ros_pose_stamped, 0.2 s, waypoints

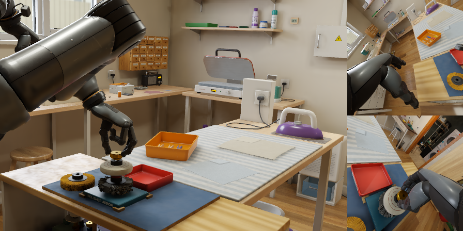R 583 -229 986, -1 0 -100, 23 -97 0, 28, tips 17 21 124, 25 66 124, 6 66 125, -13 40 59. L 616 74 1192, 0 0 -100, -100 0 0, 96, tips 17 13 122, 29 -106 123, 6 -107 125, -18 -107 121. Camera -351 -669 1291, 94 29 -19, 30 -95 4
right_pose: {position: {x: 0.5826, y: -0.2294, z: 0.9864}, orientation: {x: 0.993, y: 0.115, z: -0.005, w: 0.001}}
right_gripper: {position: 0.0283}
right_thumb: {thumb_x: 0.0170, thumb_y: 0.0213, thumb_z: 0.1236}
right_index: {index_x: 0.0253, index_y: 0.0662, index_z: 0.1245}
right_middle: {middle_x: 0.0056, middle_y: 0.0661, middle_z: 0.1246}
right_ring: {ring_x: -0.0133, ring_y: 0.0405, ring_z: 0.0585}
left_pose: {position: {x: 0.6159, y: 0.0743, z: 1.1925}, orientation: {x: 0.707, y: -0.707, z: 0.000, w: 0.001}}
left_gripper: {position: 0.0960}
left_thumb: {thumb_x: 0.0169, thumb_y: 0.0127, thumb_z: 0.1220}
left_index: {index_x: 0.0291, index_y: -0.1060, index_z: 0.1235}
left_middle: {middle_x: 0.0056, middle_y: -0.1069, middle_z: 0.1246}
left_ring: {ring_x: -0.0180, ring_y: -0.1070, ring_z: 0.1210}

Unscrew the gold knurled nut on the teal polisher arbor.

right_pose: {position: {x: 0.5821, y: -0.2287, z: 0.9859}, orientation: {x: 0.941, y: 0.339, z: -0.007, w: -0.001}}
right_gripper: {position: 0.0131}
right_thumb: {thumb_x: 0.0170, thumb_y: 0.0353, thumb_z: 0.1206}
right_index: {index_x: 0.0243, index_y: 0.0593, index_z: 0.1226}
right_middle: {middle_x: 0.0056, middle_y: 0.0583, middle_z: 0.1218}
right_ring: {ring_x: -0.0132, ring_y: 0.0412, ring_z: 0.0577}
left_pose: {position: {x: 0.6160, y: 0.0743, z: 1.1925}, orientation: {x: 0.707, y: -0.707, z: 0.000, w: 0.001}}
